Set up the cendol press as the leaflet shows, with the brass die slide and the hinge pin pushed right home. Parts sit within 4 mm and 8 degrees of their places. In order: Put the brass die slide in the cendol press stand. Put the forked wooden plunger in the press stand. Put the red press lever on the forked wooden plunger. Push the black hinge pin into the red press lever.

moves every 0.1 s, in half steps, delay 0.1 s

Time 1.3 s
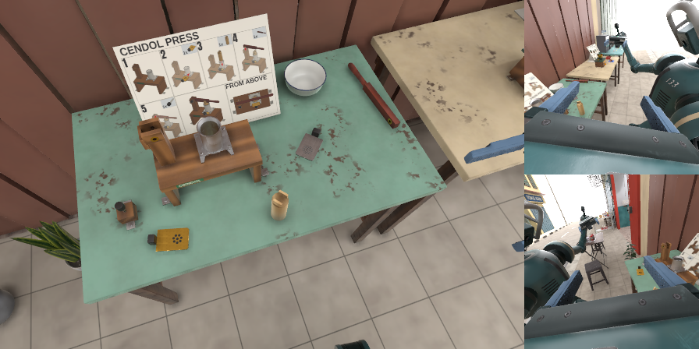C563 R572592289403514478478496597110e639649266 L467592232585517550546523414110e416648165

hold
B504500501
B513499502
B526497505
B539496507
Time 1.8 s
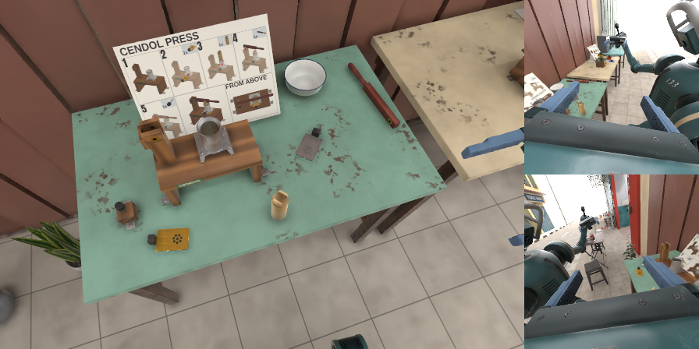C563 R570591295404514478477496597110e638649272 L465592236585517550546523414110e415648170

B549496509
B556496510
B561495511
B562495511
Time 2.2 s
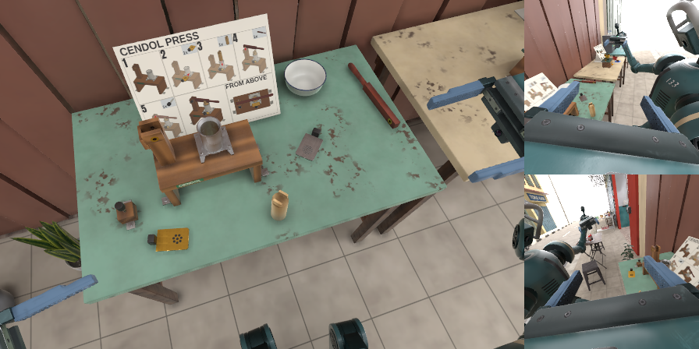C563 R563592319404514475474496596110e631649299 L459592258583517553549523416110e412648189

B561495511
B556495510
B550496509
B540497507
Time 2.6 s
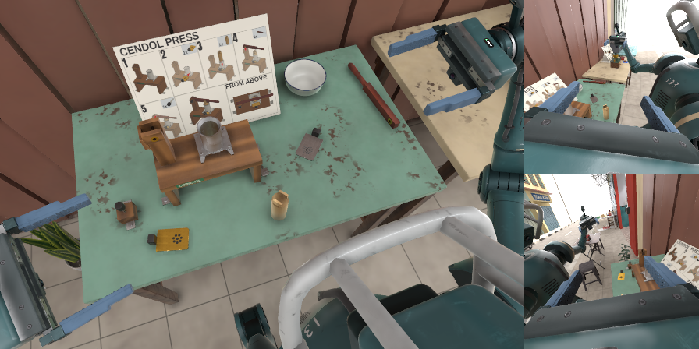C563 R554592345405514472471496596110e622649326 L452592280581517555552523417110e407648210

B528498505
B515498503
hold
hold
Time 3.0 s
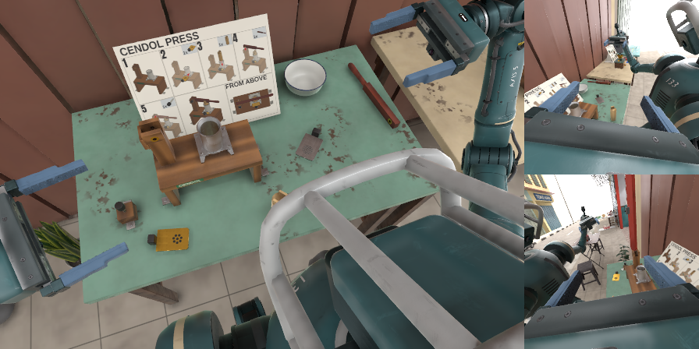C563 R551592353405514471470496595110e620649335 L450592287581517556552523418110e405648217

hold
hold
hold
hold
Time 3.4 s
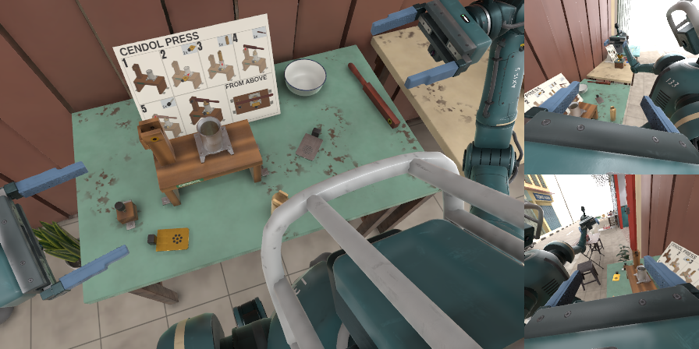C563 R551592352405514471470496595110e620649334 L450592287581517556552523418110e405648216

L494526504495502507500
L488552510493504514492
L484570513491506520500
L482582515487506523492
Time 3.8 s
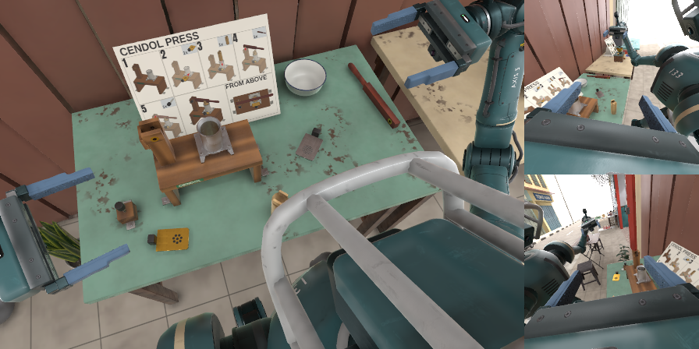C563 R551592352405514471470496595110e620649335 L448602289580527553548523415102e406649216

L477592517486506527500
L474602518485508531494
L474606518482508532500e499486487
L473608520482508532494
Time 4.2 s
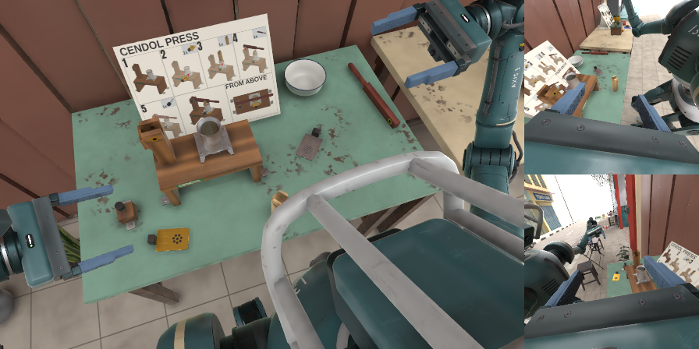C563 R551592352405514471470496595110e620649335 L442624292575550544538522410090e406649214

L472606519484508532500
L472604517484508532494
L472604517484508532500
L472604519485508531494e487452495
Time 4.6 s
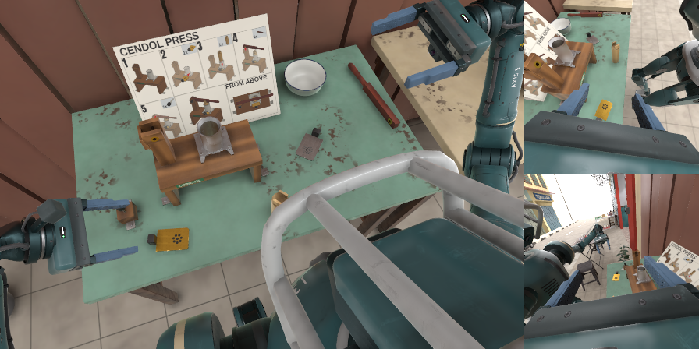C563 R551592352405514471470496595110e620649335 L436647297563571532527518405078e405644213

L472598519485508529500e484438498
L473592516485508529493e487462519
L472592517486506531500e494510534
L472596519486508531494
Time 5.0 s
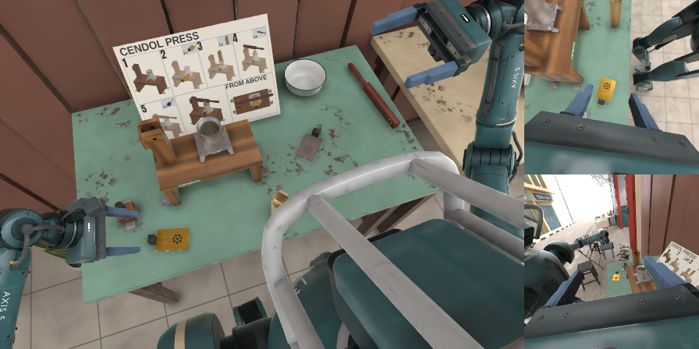C563 R551592352405514471470496595110e620649335 L430668300547586519518512402065e402638217

L472598519485508531500
L473592520485508529496
L477580515488506526500
L481566512490504522500
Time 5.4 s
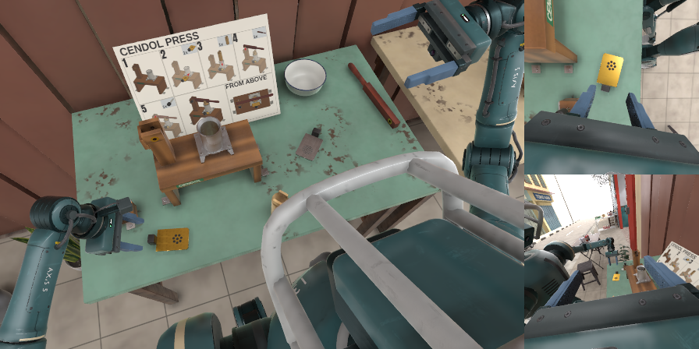C563 R551592352405514471470496595110e620649335 L424688304529595507511504401055e404649227

L484546509492504516500
L490530505496504511500
L497516503498502506500
hold
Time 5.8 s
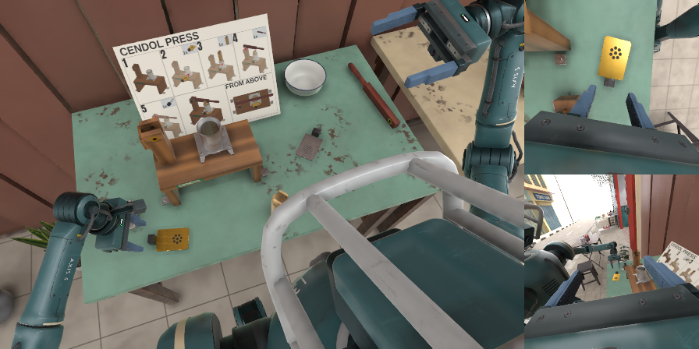C563 R551592352405514471470496595110e620649335 L421696305521598502508500400055e405653231

hold
L500500500
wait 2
L506512502500498500493
L513524505500498500489
L517538506
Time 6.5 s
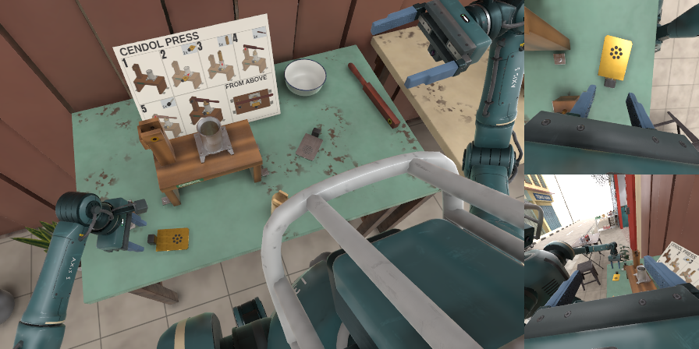C563 R551592352405514471470496595110e620649335 L422698306521598502509500400048e406654231

L513546505501500503500
L508546503
L502538501
L500526500
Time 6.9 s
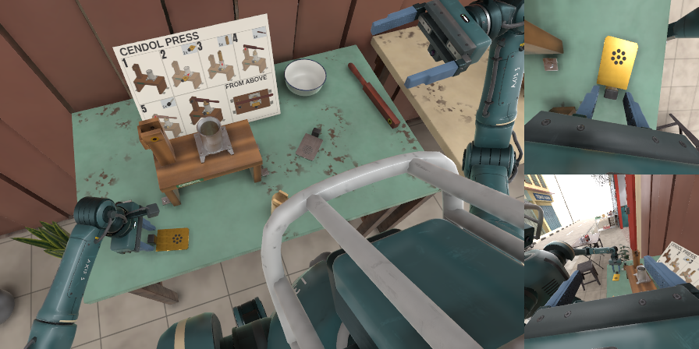C563 R551592352405514471470496595110e620649335 L424707307520598502509500400044e407657231

L500514500
L500506500
hold
hold
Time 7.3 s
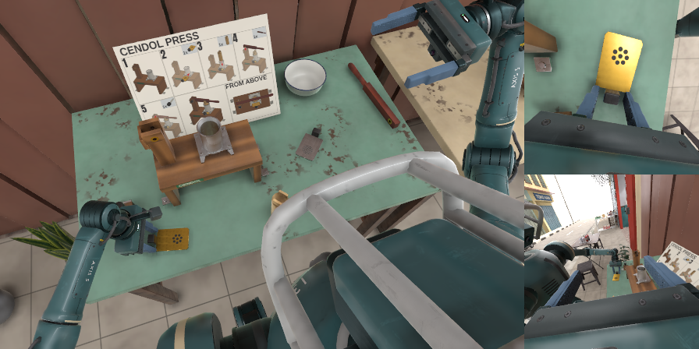C563 R551592352405514471470496595110e620649335 L424710307519598502509500400044e408658231

L500500500500500500460
L500500500500500500460
L500500500500500500460
L500500500500500500467
hold
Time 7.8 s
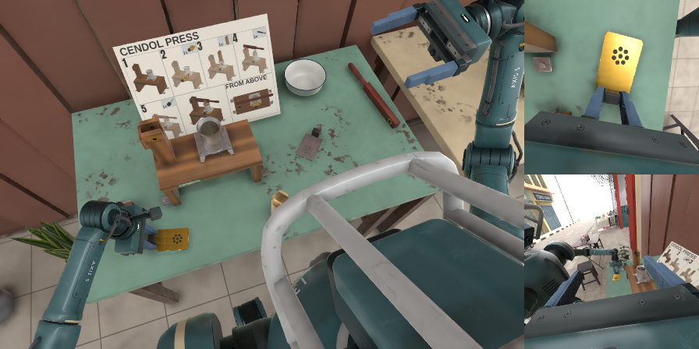C563 R551592352405514471470496595110e620649335 L424710307519598502509500400024e408658231

hold
L500496500
L500482500
L500466500
L500454500
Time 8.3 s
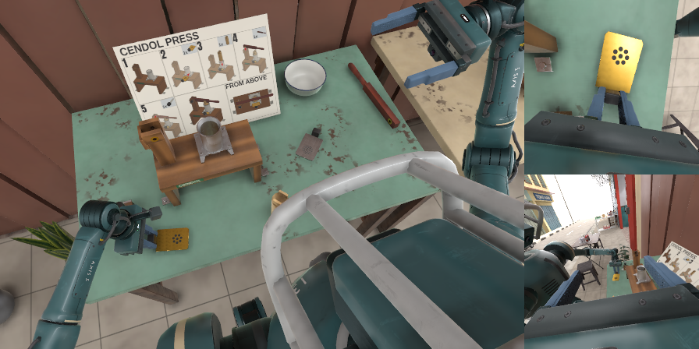C563 R551592352405514471470496595110e620649335 L424707307519598502509500400023e407657231

L499450502
L500458500
L500472500
L500486500
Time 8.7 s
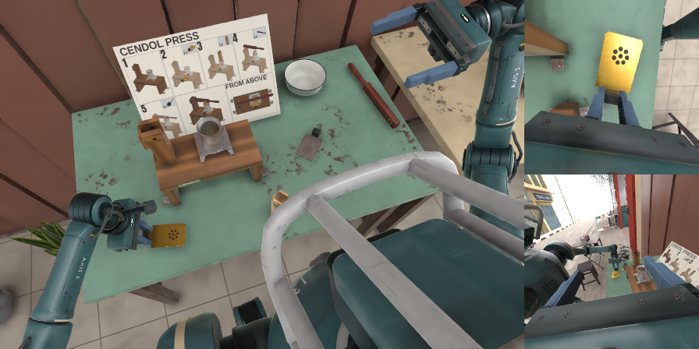C563 R551592352405514471470496595110e620649335 L424698307519598502509501400023e406654232

hold
hold
hold
L509490499501490498500
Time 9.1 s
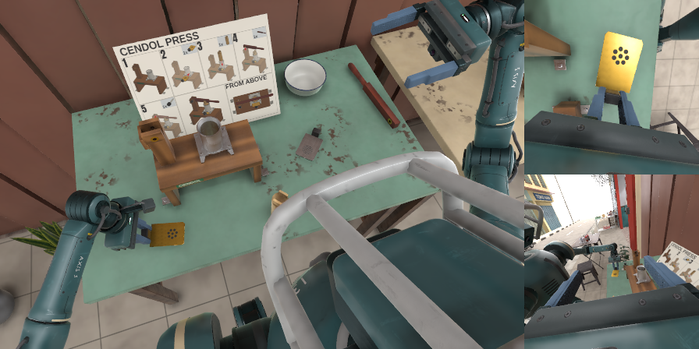C563 R551592352405514471470496595110e620649335 L424697307519598502509500400023e406654232

L518480496501482498500
L525472494500476500500
L529466496498472499500e501502498
L534462495499468497500
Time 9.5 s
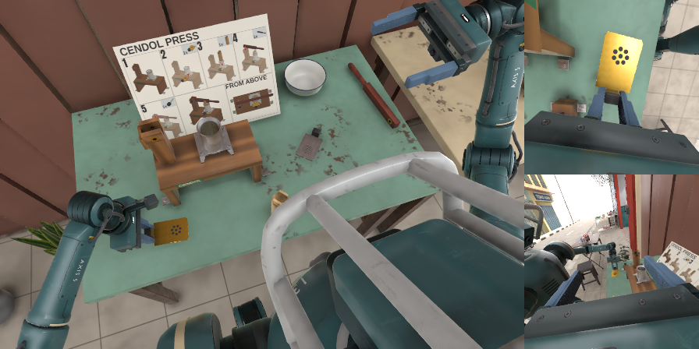C563 R551592352405514471470496595110e620649335 L429692306519598506527501404023e405653231

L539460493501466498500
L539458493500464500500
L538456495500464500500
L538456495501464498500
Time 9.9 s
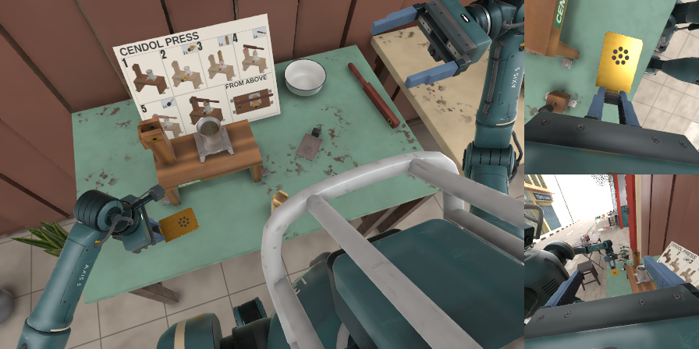C563 R551592352405514471470496595110e620649335 L438683305517598511552501414023e405652232

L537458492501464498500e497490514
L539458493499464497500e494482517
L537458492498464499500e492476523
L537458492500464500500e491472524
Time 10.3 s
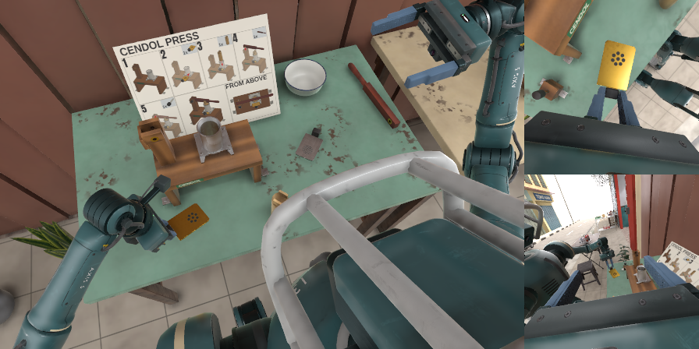C563 R551592352405514471470496595110e620649335 L445675304514598515570500429012e404651234

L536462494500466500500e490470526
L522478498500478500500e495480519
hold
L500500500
